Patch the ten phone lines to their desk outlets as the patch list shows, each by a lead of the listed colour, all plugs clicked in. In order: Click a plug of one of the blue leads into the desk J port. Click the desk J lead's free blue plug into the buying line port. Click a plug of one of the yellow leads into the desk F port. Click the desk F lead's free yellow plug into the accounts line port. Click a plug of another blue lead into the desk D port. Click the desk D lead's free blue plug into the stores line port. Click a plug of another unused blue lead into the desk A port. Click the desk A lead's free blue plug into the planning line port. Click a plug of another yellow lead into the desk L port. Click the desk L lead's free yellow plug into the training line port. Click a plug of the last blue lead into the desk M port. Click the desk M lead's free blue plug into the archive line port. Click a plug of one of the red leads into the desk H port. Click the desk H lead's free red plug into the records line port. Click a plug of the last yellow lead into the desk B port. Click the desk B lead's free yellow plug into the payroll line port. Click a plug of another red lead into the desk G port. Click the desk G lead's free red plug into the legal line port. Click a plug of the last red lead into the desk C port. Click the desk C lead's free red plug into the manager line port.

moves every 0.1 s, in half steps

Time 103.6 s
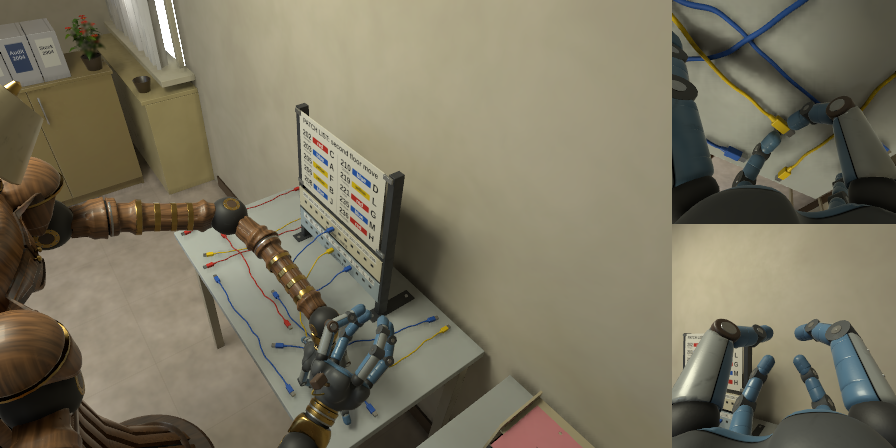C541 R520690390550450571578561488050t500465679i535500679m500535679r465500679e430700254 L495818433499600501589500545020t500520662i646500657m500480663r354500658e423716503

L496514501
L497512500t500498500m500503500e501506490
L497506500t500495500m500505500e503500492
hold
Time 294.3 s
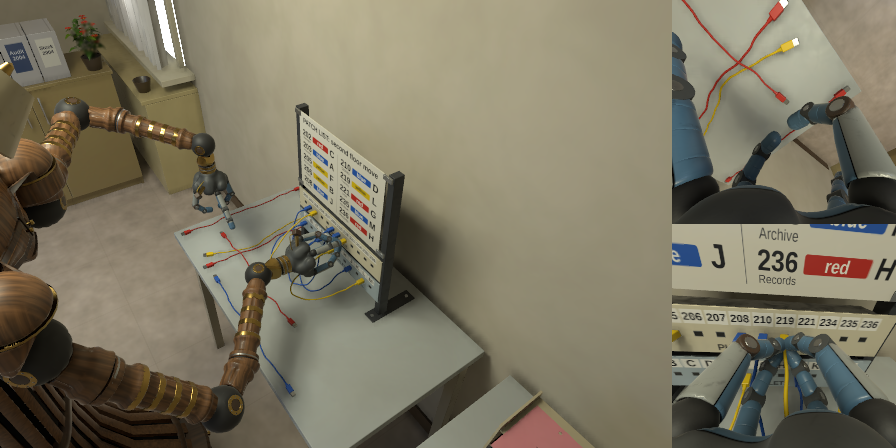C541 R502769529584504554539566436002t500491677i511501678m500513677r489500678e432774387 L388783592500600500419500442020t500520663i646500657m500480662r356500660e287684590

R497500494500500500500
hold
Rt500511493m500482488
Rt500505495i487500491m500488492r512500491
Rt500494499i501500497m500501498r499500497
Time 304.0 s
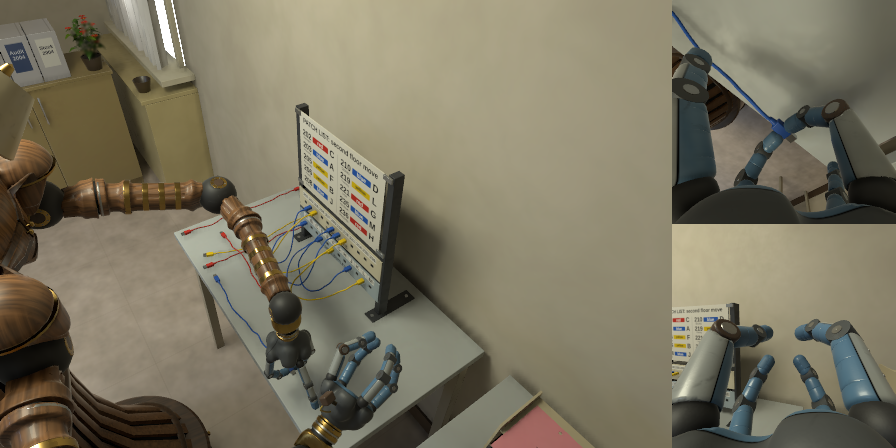C541 R526714391558458570574564477050t500465679i535500679m500535679r465500679e419699275 L471801431500600500582500557009t500514661i625500673m500485661r373500672e414706518

L506410562493466510500e484464549
L506422571492448514500i496500502m500513491r505500502e479474552
R492500506499500501500 L507438575493438518500r505500502e479488544
R483506514496498504500 L507454572494434523500r505500502e483498531
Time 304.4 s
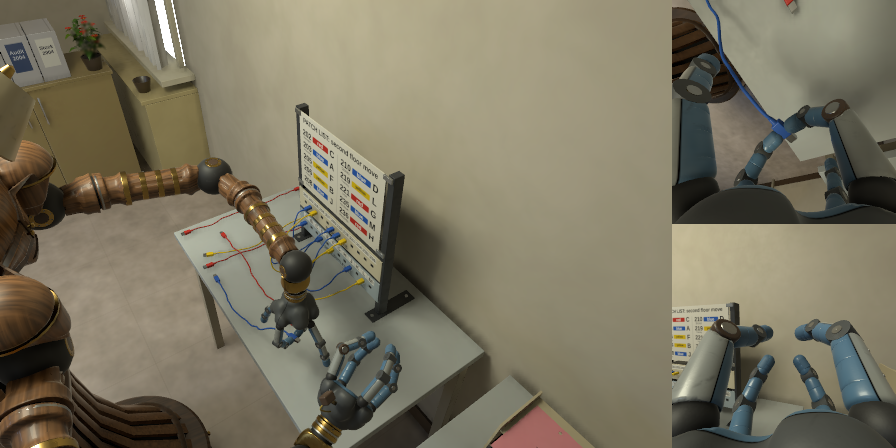C541 R525715392558458570573564477050t500465679i535500679m500535679r465500679e418699275 L473781447493599492556510582009t500514661i616500677m500485661r381500676e409700531

R470516527494498508500 L507462569496434524500e484494527
R456524541493496510500 L507464569500434523500e489492520
R441532557490494513500 L506462568507436518500e492482517
R428540569487492516500 L504462566514436514500e494468514
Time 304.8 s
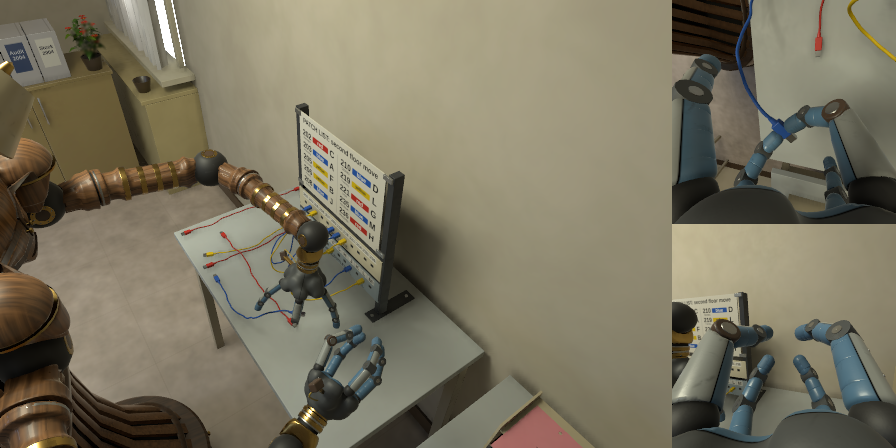C541 R517721401559467573569569476050t500465679i535500679m500535679r465500679e417698274 L475773462482597486506515599009t500514661i616500677m500485661r384501677e406697537

R421548576487490516500e510514507 L503462565520436508500e493462516
R419548578489490514500e517514511 L504460566525438500500e492454520
R418548579490490513500e521526518 L503462565530438490500e483448520
R418550579492490508500e527538524 L501462564534436483500e484444521
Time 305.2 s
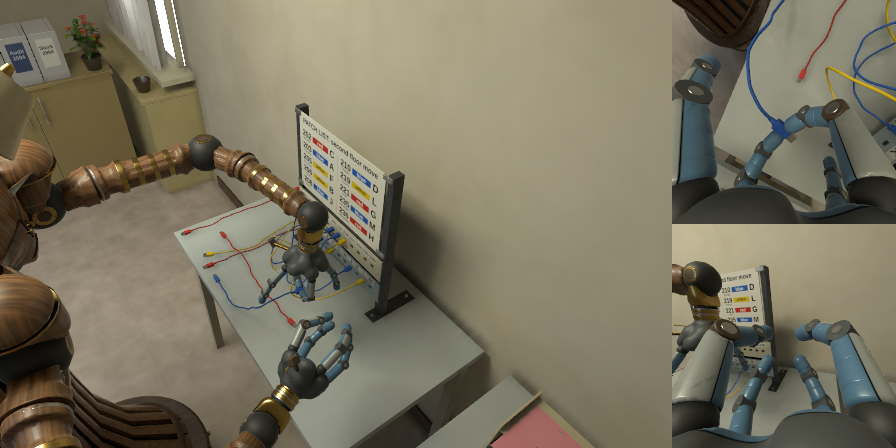C541 R500732418557479579562574474050t500465679i535500679m500535679r465500679e419703276 L476765477488599496458498591009t500514661i616500677m500485661r384500677e402687543

R418550579496488504500e530552530 L500460562535436476500e483442520
R419552581499488501500e533564538 L501462561534436472500e483438514
R421552579503490497500e533574544 L501468555527442470500e484446510
R421552579504490493500e530584552 L500472545523452472500
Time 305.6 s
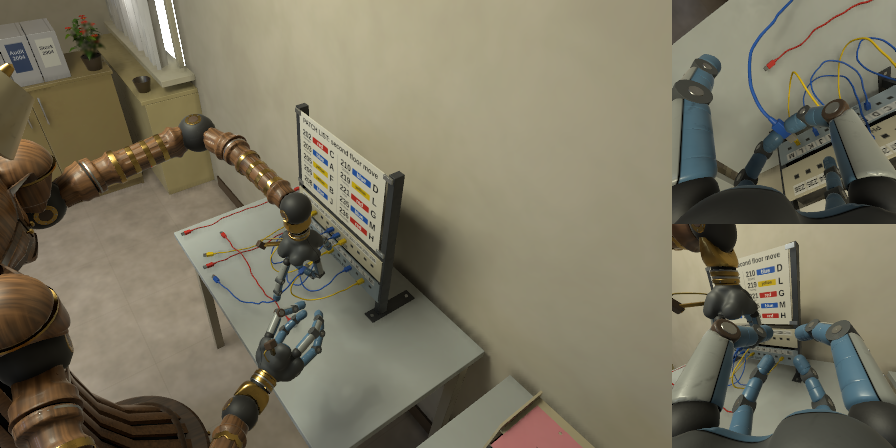C541 R483744436551480584563574479050t500465679i535500679m500535679r465500679e425718284 L478757491505598518419493559009t500514661i616500677m500485661r384501677e398673548

R421552579506490492500e525586557 L499480533516466479500
R424550576506490492500e524582561 L499486521510480487500
R434544566504492490500e518572558 L497494511504490493500
R445536555504494490500e514558551 L497496503
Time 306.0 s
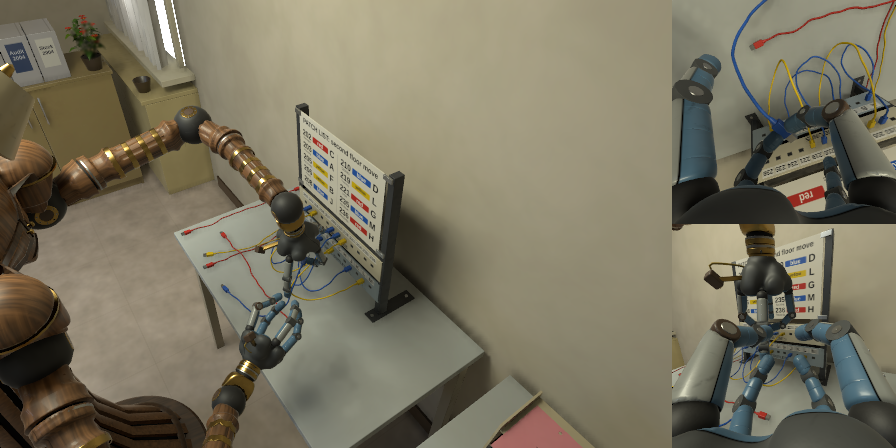C541 R467755453544473586570570486050t500465679i535500679m500535679r465500679e430737296 L479755496513595528409500543009t500514661i616500677m500485661r384501677e396669548

R460522537504494493500
R475514523503496494500 L497498500
R486506511
hold
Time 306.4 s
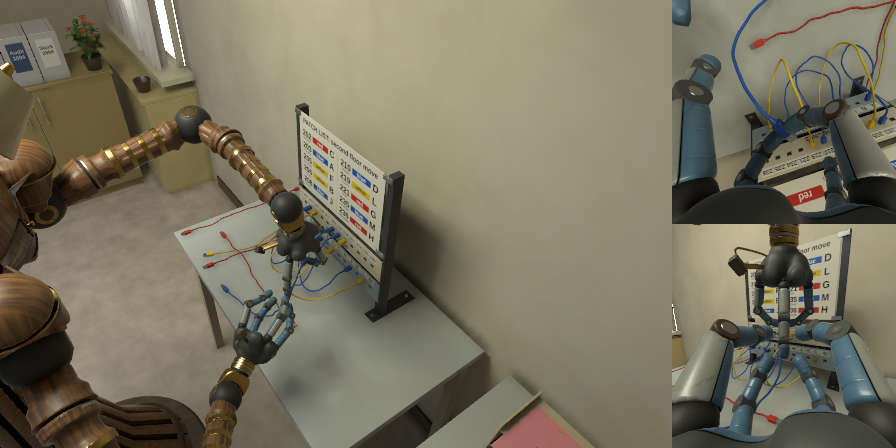C541 R461759459541469586573567489050t500465679i535500679m500535679r465500679e431743301 L479754496513595528410500543009t500514661i616500677m500485661r384501677e396669548

hold
R504494513t500502500i499500500m500498500r501500500 L492502492
R511488528t500506500i495500500m500495500r505500500 L487506482
R520484545500498500500m500495500 L484508473
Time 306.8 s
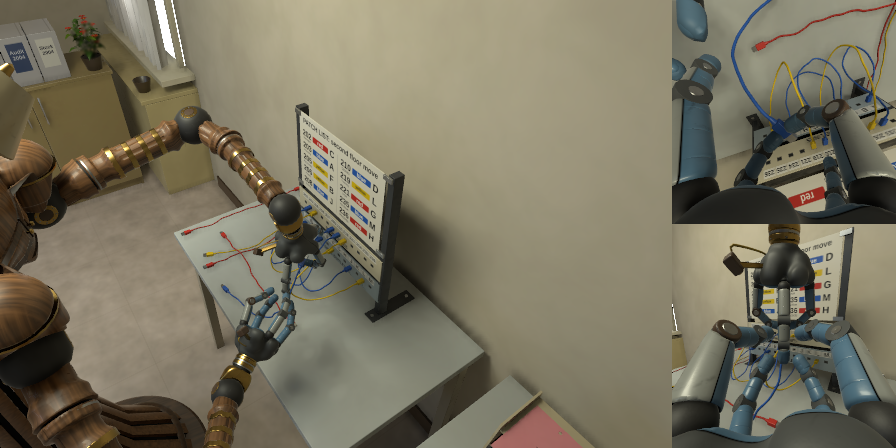C541 R463758462541469586573567489046t500468679i533500679m500533679r467500679e432744303 L478755494513595528410500543009t500514661i616500677m500485661r384501677e396669548

R525486559t500506500i495500500m500494500r505500500e531516551 L483510469
R525498559t500504500i495500500m500495500r505500500e530520555 L486508472
R520510554t500502499i497500499m500497499r503500499e521522552 L487506479
R516512544t500507497i491500496m500490496r510500496e516520544 L492502489
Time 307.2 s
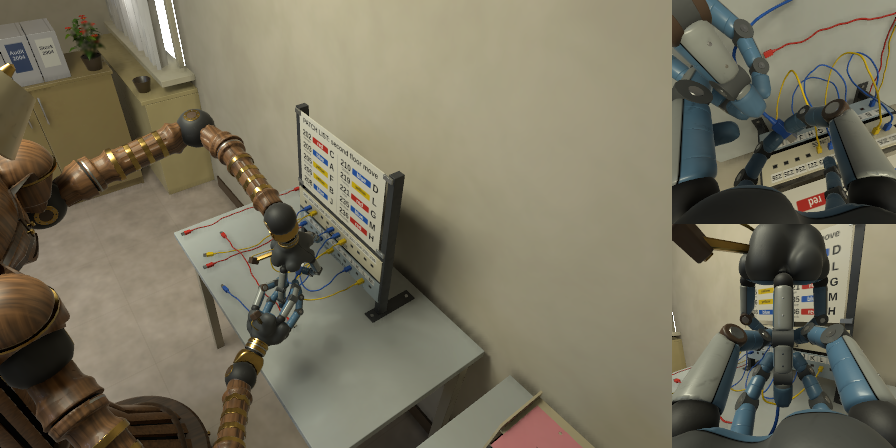C541 R468757473540469586573567490035t500473679i528500679m500527679r472500679e438748314 L475757488513595528410500543009t500514661i616500677m500485661r384501677e398670546

R513506535t500502499i498500499m500498499r502500499e513514535 L494500497
R507500527t500504499i494500498m500494498r506500498e510510527 L496498501500500500500
R504494518t500499501i503500502m500502502r498500502 L497498500
R501496510t500502501i500500502m500499502r501500502
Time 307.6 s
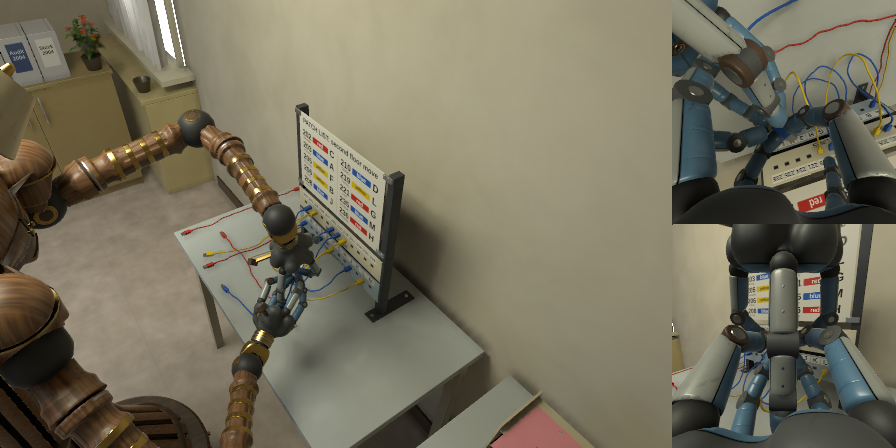C541 R471758480540469586573567490024t500478677i522500676m500521677r478500677e440750320 L475757488513595528410500543009t500514661i616500677m500485661r384501677e399670545

Rt500502501i499500502m500499502r501500502
Rt500504501i497500501m500496501r504500501
Rt500504500i495500500m500495500r505500500
Rt500505500i495500500m500494500r506500500
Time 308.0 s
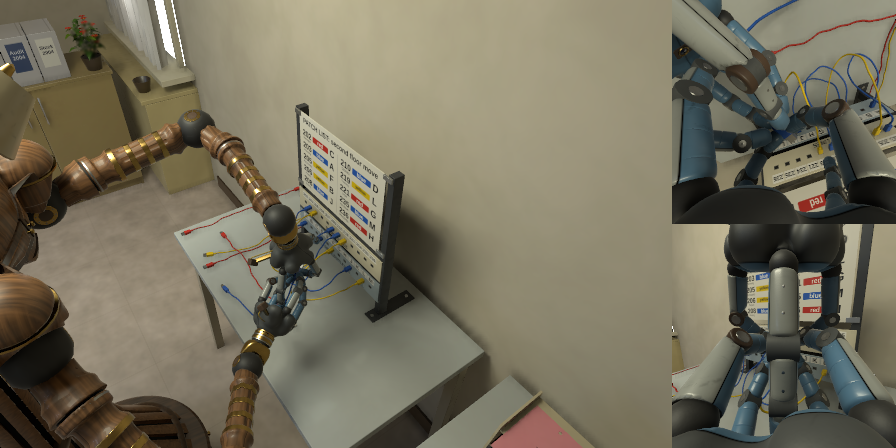C541 R472758481540469586573567490019t500481679i521500679m500520680r480500679e440750320 L475757487513595528410500543009t500514661i616500677m500485661r384501677e399670545

Rt500505500i495500500m500494500r506500500
Rt500505500i495500500m500499499r506500500
Rt500500499i494500500r501500499
Ri494500500
